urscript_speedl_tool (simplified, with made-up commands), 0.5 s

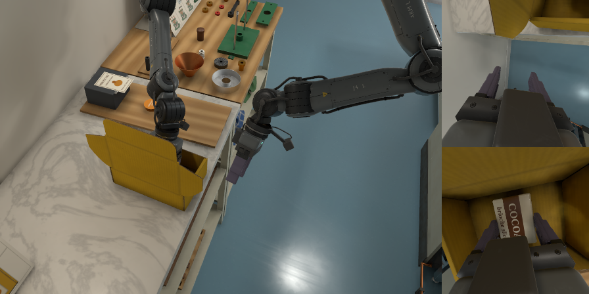R -131 1040 797, -15 93 -34, -91 0 40, 77. L 86 888 678, -35 81 -47, 33 57 75, 62. Base. Camera 1078, 4 75 66, 100 -5 0

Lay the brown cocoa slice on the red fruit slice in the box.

right: speedl(in_tool([0.000, 0.000, 0.000, 0.00, 0.00, 0.00]), a=5)
right: rq_move(1)
left: speedl(in_tool([0.000, 0.000, 0.000, 0.00, 0.00, 0.00]), a=5)
left: rq_move(86)
set_base([0.000, 0.000, 0.000])
